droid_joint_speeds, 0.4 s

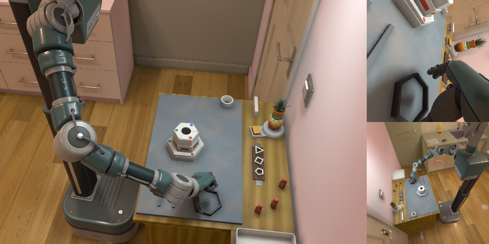R joints 38 54 -66 62 128 -39 -122, 560 -326 54, 43 -4 -90, 15 99 3, 96, tips 15 -13 123, 24 106 124, 6 106 126, -10 40 66, -22 39 60. Torso joints 916. Base. Camera 569 -993 1178, -10 66 -75, 98 17 2

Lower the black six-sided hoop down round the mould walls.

[-0.04, -0.08, 0.05, -0.13, 0.02, -0.02, -0.11, 0.00, 0.000, 0.000, 0.000, 0.000, 0.000, 0.000, 0.000, 0.000, 0.000, 0.000, 0.000, 0.000, 0.000, 0.000, 0.000, 0.000, 0.000, 0.000, 0.000]
